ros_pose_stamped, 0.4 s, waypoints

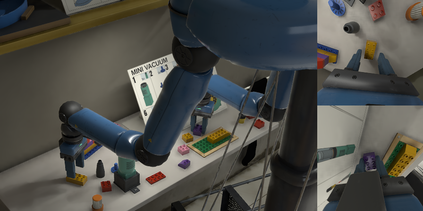R 449 -223 18, 0 0 -100, -87 -50 0, 33. L 510 297 53, 0 0 -100, -47 88 0, 49. Base. Camera -613 960 1132, 62 -57 -54, -66 -75 3
right_pose: {position: {x: 0.4495, y: -0.2232, z: 0.0181}, orientation: {x: -0.866, y: 0.501, z: 0.001, w: 0.001}}
right_gripper: {position: 0.0331}
left_pose: {position: {x: 0.5100, y: 0.2973, z: 0.0534}, orientation: {x: -0.243, y: 0.970, z: 0.000, w: 0.001}}
left_gripper: {position: 0.0494}
base: {forward: 0.0000, left: 0.0000, turn_left: 0.000}

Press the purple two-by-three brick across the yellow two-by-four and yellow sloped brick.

right_pose: {position: {x: 0.4494, y: -0.2232, z: 0.0237}, orientation: {x: -0.866, y: 0.501, z: 0.001, w: 0.001}}
right_gripper: {position: 0.0183}
left_pose: {position: {x: 0.5097, y: 0.2972, z: 0.0537}, orientation: {x: -0.243, y: 0.970, z: 0.000, w: 0.001}}
